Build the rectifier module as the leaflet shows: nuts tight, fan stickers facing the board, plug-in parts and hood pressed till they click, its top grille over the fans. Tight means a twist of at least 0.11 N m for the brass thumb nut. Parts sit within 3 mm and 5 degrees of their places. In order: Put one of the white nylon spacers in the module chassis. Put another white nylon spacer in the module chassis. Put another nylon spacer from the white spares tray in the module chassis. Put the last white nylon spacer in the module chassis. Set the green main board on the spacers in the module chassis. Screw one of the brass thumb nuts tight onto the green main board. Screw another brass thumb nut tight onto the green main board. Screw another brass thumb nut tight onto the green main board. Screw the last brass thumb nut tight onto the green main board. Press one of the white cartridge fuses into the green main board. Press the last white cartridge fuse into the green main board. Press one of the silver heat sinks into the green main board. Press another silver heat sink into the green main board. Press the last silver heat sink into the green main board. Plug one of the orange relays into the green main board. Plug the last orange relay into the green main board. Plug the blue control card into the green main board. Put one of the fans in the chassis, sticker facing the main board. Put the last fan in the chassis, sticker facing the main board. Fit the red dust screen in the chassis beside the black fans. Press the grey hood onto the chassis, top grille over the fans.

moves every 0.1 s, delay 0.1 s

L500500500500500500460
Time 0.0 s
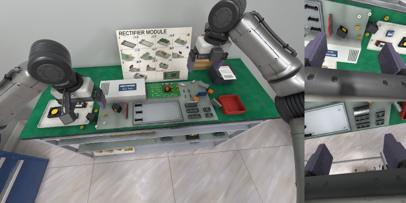C557 R549580341500600500600500508094e603568291 L444590304500600500400500491094e380579266

R515499498e512494494 L499511502500512500460e495496496
R537498494e533484480 L497529506500529500460e487490489
R553497490e544478471 L495540508500540500500e486486489
R557497489e542478467 L495543509500543500460e490492490
R555497490e538480465 L494543509500543500460e494506493
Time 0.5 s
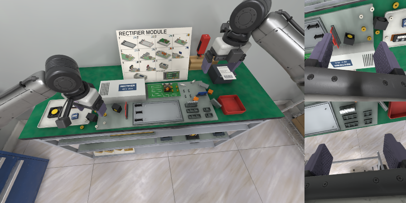C557 R571579337500600500600500508094e619560280 L442608308500600500414500551062e376574262

R554496490e532487468 L493542509500543500460e498515496
R555497490e528498471 L495543508500540500500
R555497490e525502472 L496544507500534500500
R555497490 L497542505501523500500
R555497490 L498537502501510500500
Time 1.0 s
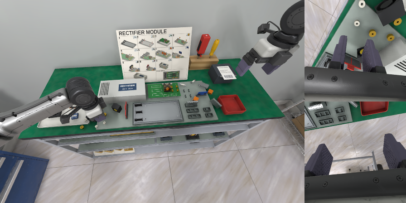C557 R602577331500600500600500508094e634558263 L439631311500600500458500591027e375584261

R548502492 L500525500
R536509494 L500511500500500500500
R521510497
R508505499
hold
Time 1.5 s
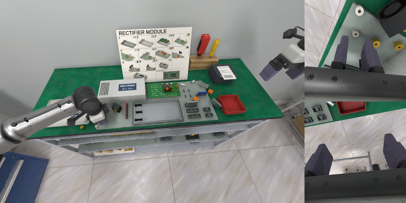C557 R615580329500600500600500508094e640560256 L439636311500600500458500591027e376587260

hold
L500501500
L500510500
L500519499
L501519499
L501514500
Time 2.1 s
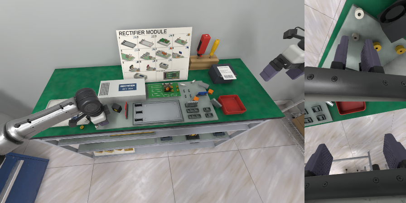C557 R615580329500600500600500508094e640560256 L439642311500600500458500591027e376590260

L500507501
hold
hold
L500500499500500500473
hold
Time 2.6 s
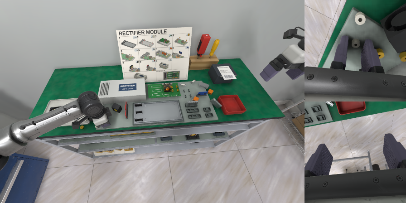C557 R615580329500600500600500508094e640560256 L439644311500600500458500591027e376591260

hold
hold
hold
hold
hold
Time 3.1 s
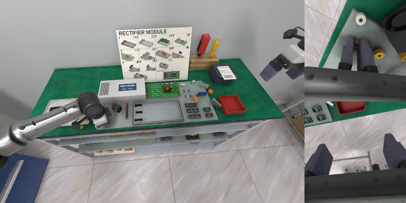C557 R615580329500600500600500508094e640560256 L439644311500600500458500591011e376591260

hold
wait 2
L500482500
L500464500
L501457501e499480504
L507462501e502480507
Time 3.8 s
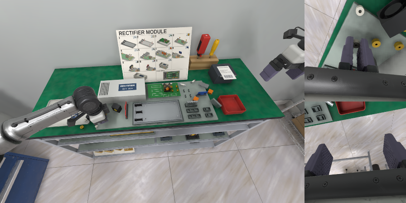C557 R615580329500600500600500508094e640561256 L440629311500600500458500591011e375585260

L527477503
L547493505
R501499500 L558502506
L560506506
L558507506
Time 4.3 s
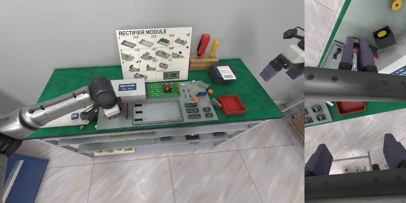C557 R615580329500600500600500508094e640560256 L464627313499600500458500591011e392585275

L557507506e545503525
L557507506
L553509505
L536519503
L517525501
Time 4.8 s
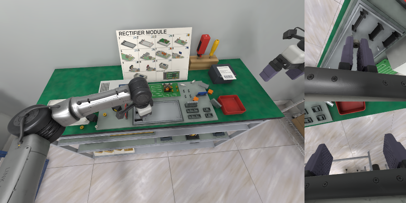C557 R615580329500600500600500508094e640561256 L492633316499600500458500591011e416588285

L504518500
hold
L500500501
hold
hold
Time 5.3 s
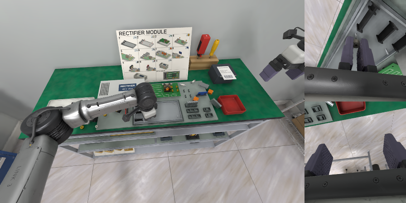C557 R615580329500600500600500508094e640561256 L493637316500600500458500591011e417591285

L499504500
L499508500
L499509500
L500507500
L500505500
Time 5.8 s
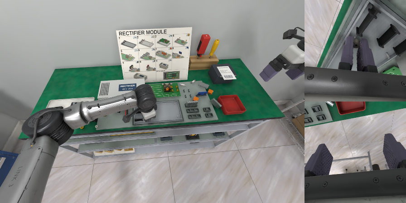C557 R615580329500600500600500508094e640561256 L493641316500600500458500591011e417593285

hold
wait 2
L500499500500500500515
L500499500500500500504
L500500500
hold
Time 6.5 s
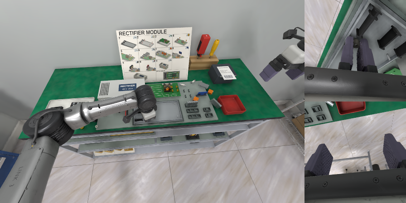C557 R615580329500600500600500508094e640561256 L493641316500600500458500591015e417593285

hold
hold
hold
hold
L500491500
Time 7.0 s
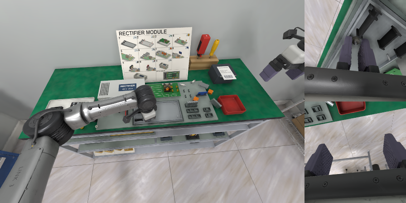C557 R615580329500600500600500508094e640561256 L493641316500600500458500591015e417593285

L500475500
L491468499500503500512
L475474496500508500500
L460484493500512500500e461486488
L451493490500515500500
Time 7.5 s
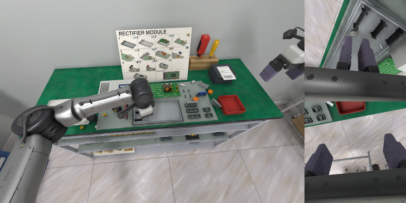C557 R615580329500600500600500508094e640561256 L485629315500600500466500594023e407586283

L448497490500517500500
L447499490499518500500
L447499490499518500500
L447499489500517500500
L447499489500517500500
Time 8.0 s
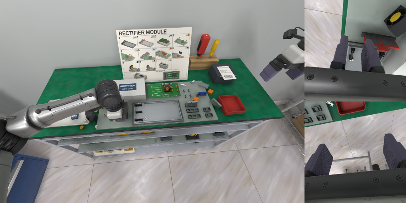C557 R615580329500600500600500508094e640560256 L457627310501600500498500600027e383583268

L447499490500518501500
L453503492500516501500
L465510494499511500500
L479511496499507500500e488498485
L492505498
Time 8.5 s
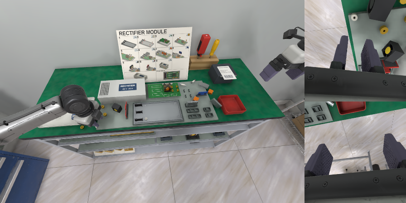C557 R615580329500600500600500508094e640560256 L433630305500600500525500597027e369582253

L499500500
hold
hold
L500511500
L500523500
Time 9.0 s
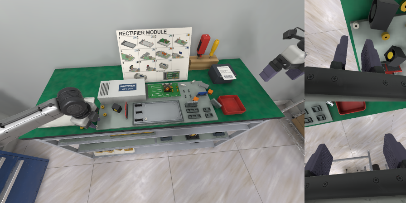C557 R615580329500600500600500508094e640561256 L432631305500600500526500597027e369583253

L501526499
L501523500
L500518500
L500513500
L500507500
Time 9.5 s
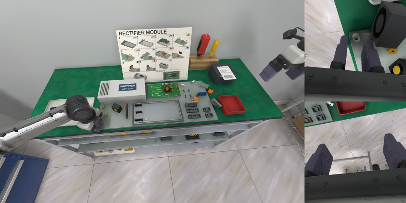C557 R615580329500600500600500508094e640561256 L432644305500600500526500597027e369588253

hold
hold
L500500500501500500473
hold
hold
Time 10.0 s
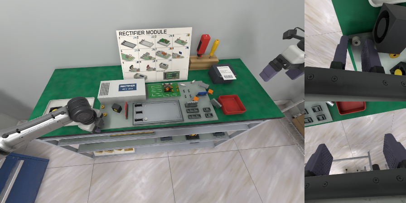C557 R615580329500600500600500508094e640561256 L432644305500600501526499597026e369588252

hold
hold
hold
hold
hold
L500482500
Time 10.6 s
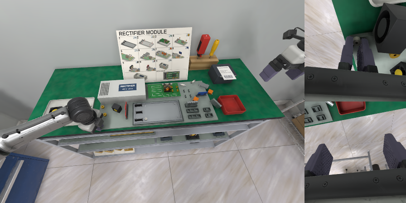C557 R615580329500600500600500508094e640561256 L432644305500600500526500597012e369588252

L500464500
L501457502
L506461504
L524473512e517489523
L543486521e531494537
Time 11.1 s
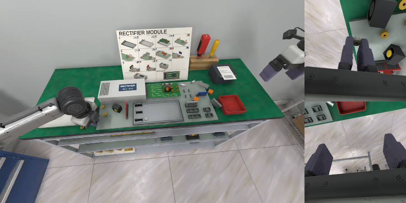C557 R615581329500600500600500508094e640561256 L434626306500600501526499597012e372581257

L552493526e540497542
L553496527500500500500
L552497526
L553497526
L553497526
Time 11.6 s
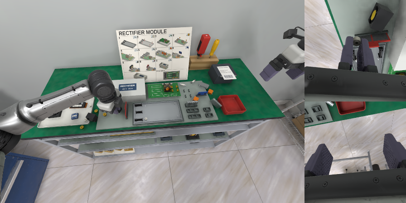C557 R615580329500600500600500508094e640560256 L465622322500600499526501597012e396580278

L553498526
L552498526
L549502525e553497518
L534516518e538505510
L517530509e520515503
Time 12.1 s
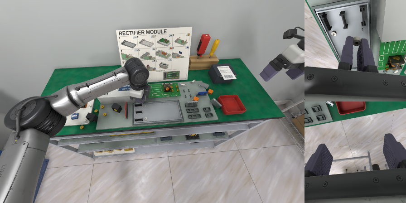C557 R615580329500600500600500508094e640560256 L490623334500600500526500597012e423580289

L504536502e507519499
L500533501e502515498
L500520501e502510499
Le500505499
hold
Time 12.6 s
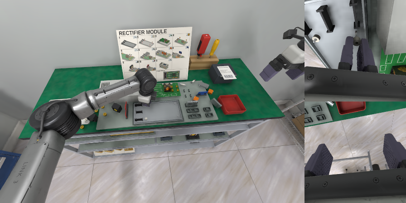C557 R615580329500600500600500508094e640560256 L492637335500600500526500597012e426587288

L499500499
L499501499
L500504499
L500508500
L500509500
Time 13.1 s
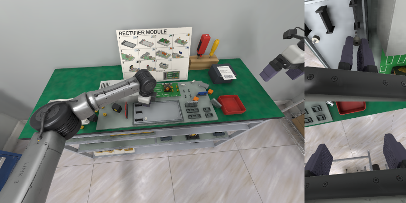C557 R615580329500600500600500508094e640560256 L492639335500600500526500597012e425588288

L500508500
hold
hold
L500500500
hold
L500500500500500500514
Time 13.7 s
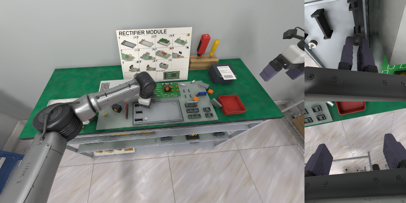C557 R615580329500600500600500508094e640560256 L492641335500600500526500597012e426589288

L500500500500500500504
hold
hold
L500497500
L500482500
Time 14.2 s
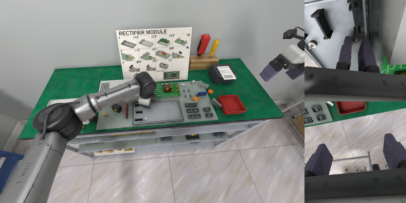C557 R615580329500600500600500508094e640560256 L492640335500600500526500597016e426589288

L498466500
L492460499500499500503e489478501
L483464496499498500500e481480498
L465478492499496500500e466488492
L449493488500494500500e452496485
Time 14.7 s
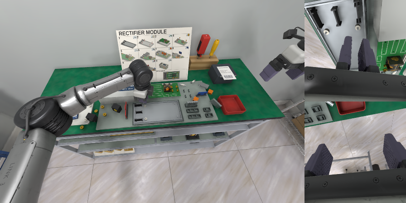C557 R615580329500600500600500508094e640561256 L481623332500600500522500598019e416580287

L442500485500493500500
L441500485500493500500
L442500486499493500500
L442500487499493500500
L442500487500493500500e458495470
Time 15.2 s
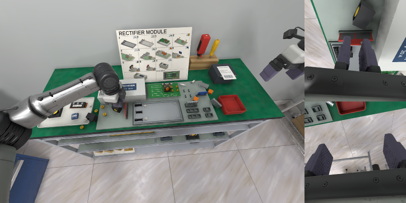C557 R615580329500600500600500508094e640560256 L452623325501600500510500600019e389581273

L442500486500493500500
L442499486499493501500
L443499486499493501500
L443500487500493500500
L447504487500493500500
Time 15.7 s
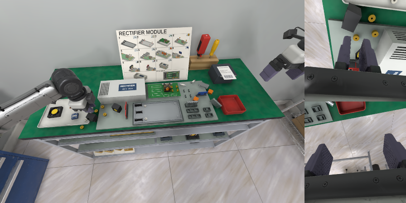C557 R615580329500600500600500508094e640560256 L417623317500600500495500600019e369579254

L463515491
L482523496500498500500
L494517499
hold
L499500500
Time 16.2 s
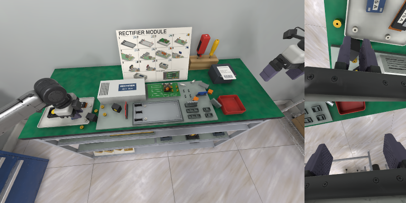C557 R615580329500600500600500508094e640560256 L410630315500600500492500600019e364581247

hold
L501503500
L500513500
L499524500
L499529500e502508501
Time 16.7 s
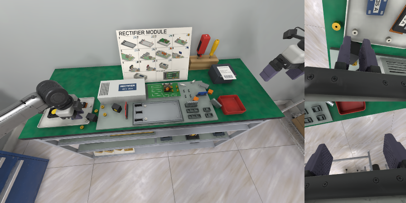C557 R615580329500600500600500508094e640560256 L409635315500600500492500600019e365583247

L500528500e502507501
L500522500
L500516500
L500508500
L500502500
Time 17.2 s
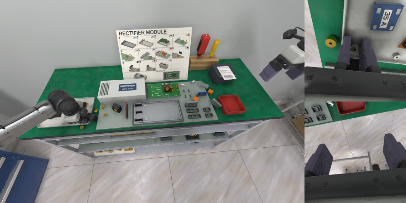C557 R615580329500600500600500508094e640561256 L409646315500600500492500600019e366587247

hold
L500500500500500500481
hold
hold
hold
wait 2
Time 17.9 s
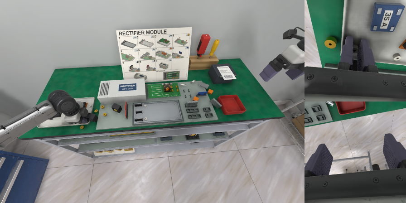C557 R615580329500600500600500508094e640561256 L409646315500600500492500600012e366587247

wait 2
L500482500
L501463500
L502456501
L508461501
L528473501
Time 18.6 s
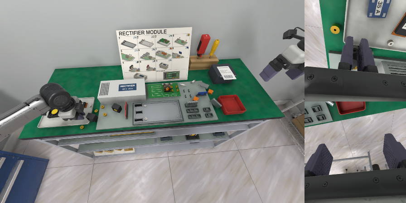C557 R615580329500600500600500508094e640561256 L411629316500600500492500600012e365581248

L549486501e518497526
L559495502e524498532
L561497503
L560498502
L559497502
